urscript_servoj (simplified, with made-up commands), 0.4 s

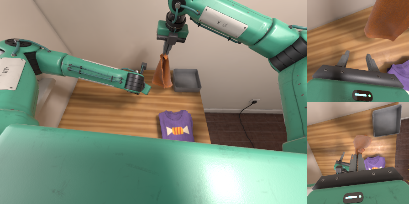R joints 87 21 -77 96 -96 92 69, 596 -1 380, 12 15 -98, 10 -99 -13, 4. L joints 81 36 -109 122 37 -76 74, 533 112 177, 53 -2 -85, -36 -91 -20, 54. Torso joints 762. Base. Head 6 60. Camera 123 8 736, 49 5 -87, 10 -99 0
right: servoj([1.5188, 0.3682, -1.3366, 1.6800, -1.6808, 1.6120, 1.1958])
right: rq_move(247)
left: servoj([1.4125, 0.6277, -1.8964, 2.1324, 0.6414, -1.3186, 1.2988])
left: rq_move(130)
set_torso([0.762])
set_base([0.000, 0.000, 0.0000])
set_head([0.1032, 1.0460])

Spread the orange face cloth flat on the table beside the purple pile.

right: servoj([1.5183, 0.3692, -1.3360, 1.6809, -1.6809, 1.6117, 1.1986])
right: rq_move(255)
left: servoj([1.3186, 0.4596, -1.8459, 2.1232, 0.5164, -1.5689, 1.6054])
set_base([0.000, 0.000, 0.0003])
